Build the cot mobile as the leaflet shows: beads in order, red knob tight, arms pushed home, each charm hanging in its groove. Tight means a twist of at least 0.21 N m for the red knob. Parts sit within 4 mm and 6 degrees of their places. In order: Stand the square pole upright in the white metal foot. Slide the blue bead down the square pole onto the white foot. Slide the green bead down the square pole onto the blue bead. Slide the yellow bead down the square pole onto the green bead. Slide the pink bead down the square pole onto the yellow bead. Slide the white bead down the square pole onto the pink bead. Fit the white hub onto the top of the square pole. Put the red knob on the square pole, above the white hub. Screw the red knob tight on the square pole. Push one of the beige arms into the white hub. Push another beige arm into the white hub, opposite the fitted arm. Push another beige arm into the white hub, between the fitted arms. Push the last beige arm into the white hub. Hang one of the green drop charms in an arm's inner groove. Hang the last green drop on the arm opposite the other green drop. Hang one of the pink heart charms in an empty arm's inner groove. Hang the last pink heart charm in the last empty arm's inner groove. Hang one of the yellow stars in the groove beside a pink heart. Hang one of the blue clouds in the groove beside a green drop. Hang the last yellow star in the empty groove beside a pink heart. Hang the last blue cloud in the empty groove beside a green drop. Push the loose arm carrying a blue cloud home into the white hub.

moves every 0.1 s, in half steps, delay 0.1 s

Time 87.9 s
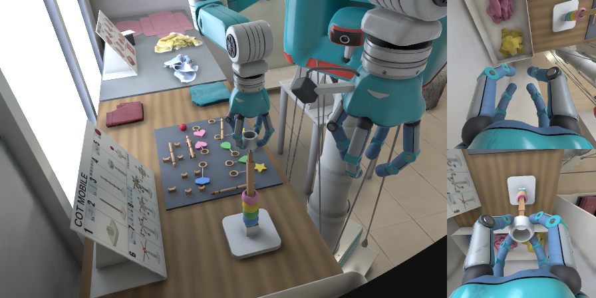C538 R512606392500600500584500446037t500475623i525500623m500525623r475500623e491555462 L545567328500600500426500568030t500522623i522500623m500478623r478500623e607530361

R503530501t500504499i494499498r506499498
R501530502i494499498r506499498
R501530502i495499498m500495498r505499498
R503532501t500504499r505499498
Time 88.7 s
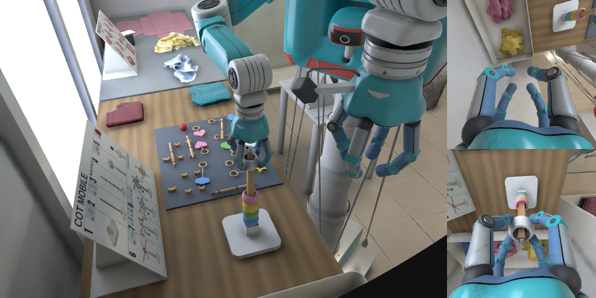C538 R513622392500600499584500446038t500475623i525500623m500526623r474500623e492563462 L545567328500600500426500568030t500522623i522500623m500478623r478500623e607530361

R501512504490500497500i495499498r505499499
R502502506479500494500i495499498r505499498
R500498506468500494500
R498498507459500491500
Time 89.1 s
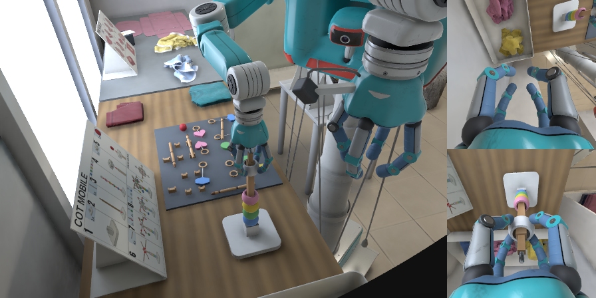C538 R513625392502600492584494447038t500475623i525500623m500526623r474500623e489566466 L545567328500600500426500568030t500522623i522500623m500478623r478500623e607530361

R498498507454500488500
R501500508452500489500
R503500508454500488500
R500500506456498490500
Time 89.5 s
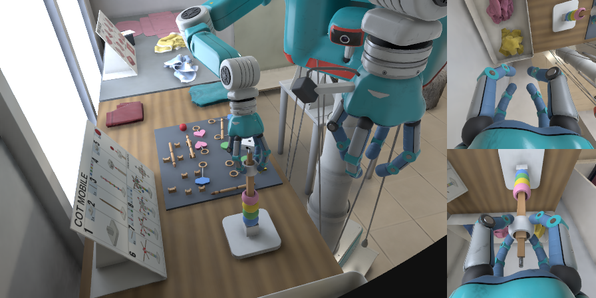C538 R512625393509591460583471452038t500475623i525500623m500527623r473500623e478572481 L545567328500600500426500568030t500522623i522500623m500478623r478500623e607530361

R499500504466498493500
R501500504477500495500
R502502499497500499500e499500503
R503510497514500504500e504484475
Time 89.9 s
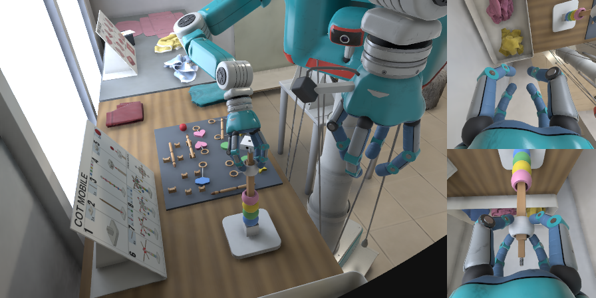C538 R512625393514578438581455462041t500475623i526500622m500529624r472500624e475580492 L545567328500600500426500568030t500522623i522500623m500478623r478500623e607530361

R503536497518500504500
R502562499514500504500t500503499i496500500
R501568502507500502500
R501562504
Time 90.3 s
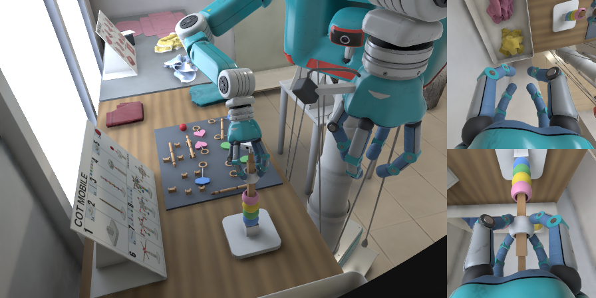C538 R513633393512584447582461457040t500474623i526500623m500528623r473500623e477580487 L545567328500600500426500568030t500522623i522500623m500478623r478500623e607530362

R503544501
R503526501
R501510502
R501504502i495501498r507501498
